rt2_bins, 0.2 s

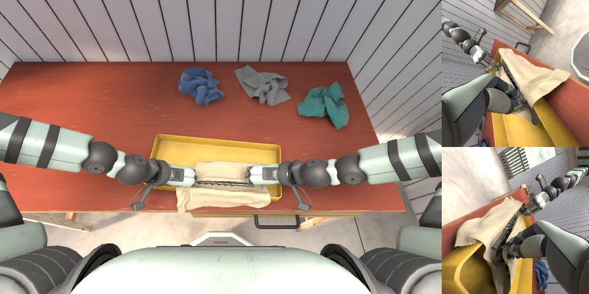R 336 -96 893, 30 20 -93, -3 98 21, 0, tips 10 34 105, 19 41 105, 2 43 105, -11 39 102. L 327 102 896, 27 0 -96, 4 100 1, 0, tips 11 -34 104, 19 -41 105, 3 -42 106, -11 -38 102. Base. Head 0 62. Camera 118 0 1516, 47 0 -88, 0 -100 0

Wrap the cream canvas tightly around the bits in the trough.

0 128 128 127 128 125 128 254 128 128 128 128 128 128 128 128 128 128 128 128 127 128 127 128 127 128 253 128 128 128 128 128 128 128 128 128 128 128 128 128 128 128 128 128
